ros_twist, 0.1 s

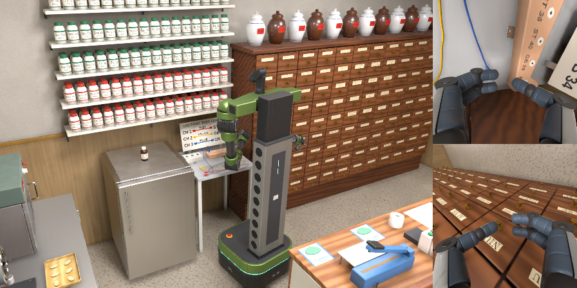R 223 -710 55, 17 -64 -75, 8 77 -64, 20, tips 0 -19 130, 12 18 131, -12 18 131. L 504 -170 79, 40 -3 -91, 91 -6 40, 20, tips 0 19 129, 12 -18 130, -12 -18 131. Base. Camera -1659 1605 1385, 73 -54 -41, -60 -80 0

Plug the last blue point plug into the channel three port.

right_twist: {linear: {x: 0.000, y: 0.000, z: 0.000}, angular: {x: 0.00, y: 0.00, z: 0.00}}
right_gripper: {position: 0.020}
right_thumb: {thumb_x: 0.000, thumb_y: 0.000, thumb_z: 0.000}
right_index: {index_x: 0.000, index_y: 0.000, index_z: 0.000}
right_middle: {middle_x: 0.000, middle_y: 0.000, middle_z: 0.000}
left_twist: {linear: {x: -0.023, y: -0.043, z: -0.047}, angular: {x: -0.14, y: 0.66, z: 0.59}}
left_gripper: {position: 0.020}
left_thumb: {thumb_x: 0.000, thumb_y: 0.000, thumb_z: 0.000}
left_index: {index_x: 0.000, index_y: 0.000, index_z: 0.000}
left_middle: {middle_x: 0.000, middle_y: 0.000, middle_z: 0.000}
cmd_vel: {linear: {x: 0.000, y: 0.000}, angular: {z: 0.00}}
